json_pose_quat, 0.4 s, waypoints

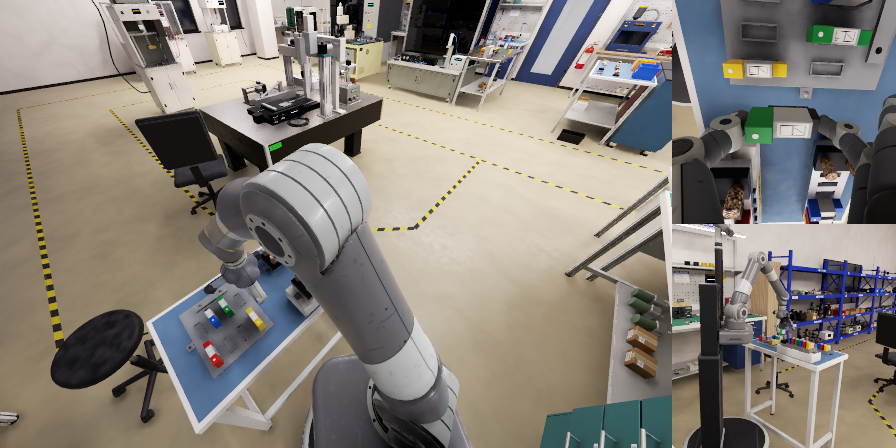R 417 371 129, 4 3 -100, 78 62 5, 68, tips 0 -47 175, 30 109 170, 0 45 178, -30 105 171. Base. Camera 20 146 809, 69 -10 -72, -14 -99 0
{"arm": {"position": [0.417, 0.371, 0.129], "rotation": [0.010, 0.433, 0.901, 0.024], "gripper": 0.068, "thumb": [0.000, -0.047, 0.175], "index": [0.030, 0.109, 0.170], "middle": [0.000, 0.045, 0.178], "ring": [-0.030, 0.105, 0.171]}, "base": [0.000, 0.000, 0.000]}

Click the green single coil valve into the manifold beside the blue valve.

{"arm": {"position": [0.520, 0.318, 0.130], "rotation": [0.012, 0.433, 0.901, 0.023], "gripper": 0.053, "thumb": [0.000, -0.001, 0.160], "index": [0.030, 0.107, 0.171], "middle": [0.000, -0.020, 0.148], "ring": [-0.030, 0.100, 0.174]}}
